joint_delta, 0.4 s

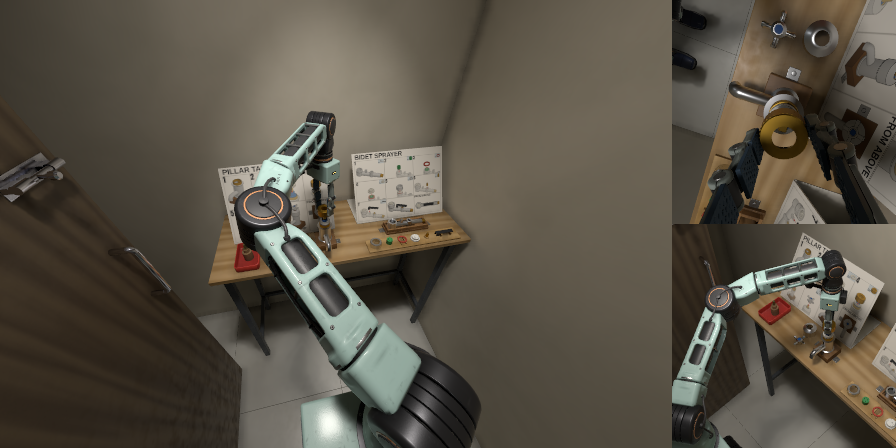R joints -37 72 -91 68 -106 -98 -158, 634 31 186, -1 1 -100, 81 59 0, 47. Torso joints 369. Base. Camera 2 118 672, 73 -15 -67, -20 -98 0

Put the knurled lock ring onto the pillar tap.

R488526523534514540487490 B500500500
